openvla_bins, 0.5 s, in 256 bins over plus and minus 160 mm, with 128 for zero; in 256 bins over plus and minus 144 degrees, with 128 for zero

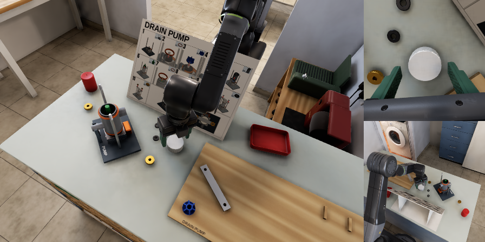R -22 59 699, -9 59 81, 90 -30 31, 74. Base. Camera 646, 9 -59 -80

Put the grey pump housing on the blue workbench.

81 85 81 128 128 128 153 128 128 128
